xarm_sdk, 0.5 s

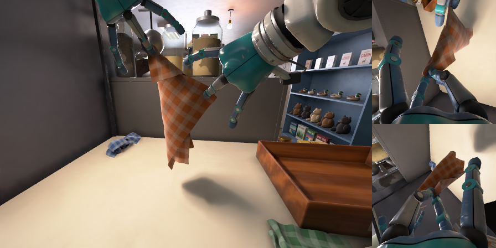R 476 11 289, 65 55 -52, -75 57 -33, 0, tips 0 -6 125, 81 0 120, 0 2 126, -75 0 122. L 506 142 374, 56 -35 -75, -80 -45 -39, 0, tips 0 -5 121, 76 0 122, 0 -12 126, -75 0 122. Base. Head 9 17. Camera 169 14 316, 94 14 -30, 15 -99 0
right.set_servo_cartesian([476.3, 11.4, 289.4, -147.7, 52.1, -100.9])
right.set_gripper_position(0)
right.move_thumb(0.0, -6.0, 125.0)
right.move_index(80.5, 0.0, 120.3)
right.move_middle(0.0, 2.2, 126.2)
right.move_ring(-75.4, 0.0, 121.5)
left.set_servo_cartesian([505.6, 141.6, 374.5, -152.3, -32.2, -76.0])
left.set_gripper_position(0)
left.move_thumb(0.0, -4.7, 121.1)
left.move_index(75.6, 0.0, 121.8)
left.move_middle(0.0, -12.2, 125.7)
left.move_ring(-75.0, 0.0, 121.7)
base.move(0.0, 0.0, 0.0)
head.move(8.6, 17.1)

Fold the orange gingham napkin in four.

right.set_servo_cartesian([481.4, -15.2, 334.3, -144.4, 31.2, -98.6])
right.move_thumb(0.0, 13.0, 113.4)
right.move_index(84.2, 0.0, 118.2)
right.move_middle(0.0, -24.7, 109.5)
right.move_ring(-75.1, 0.0, 121.7)
left.set_servo_cartesian([506.6, 144.6, 351.5, -156.0, -42.6, -76.3])
left.move_thumb(0.0, -15.2, 113.9)
left.move_index(75.4, 0.0, 121.9)
left.move_middle(0.0, 14.0, 109.2)
left.move_ring(-74.8, 0.0, 121.8)
